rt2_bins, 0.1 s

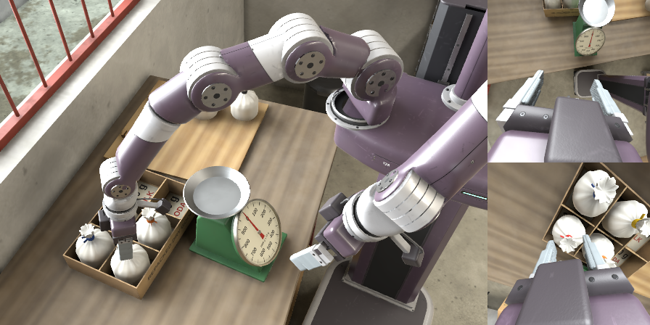R 431 -572 934, 10 -11 -99, -71 -70 0, 54. L 392 -149 1197, -10 -46 -88, -98 21 0, 94. Base. Camera 819 -62 1862, -59 -31 -75, -46 89 -1

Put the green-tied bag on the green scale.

0 115 125 136 129 128 122 109 128 128 128 128 128 128 0 128 128 128
